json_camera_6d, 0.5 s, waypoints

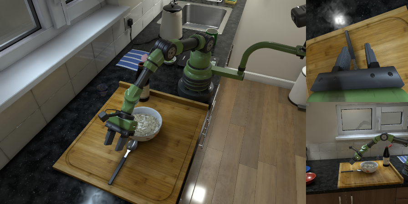R -137 149 793, -36 93 4, -86 -34 39, 37. Camera 756, 0 -73 -68
{"arm": {"position": [-0.137, 0.149, 0.793], "rotation": [-0.374, -0.104, -0.922, -0.857, -0.342, 0.386], "gripper": 0.037}}

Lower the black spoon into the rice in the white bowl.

{"arm": {"position": [-0.116, 0.168, 0.773], "rotation": [-0.280, -0.077, -0.957, -0.917, -0.272, 0.290], "gripper": 0.037}}
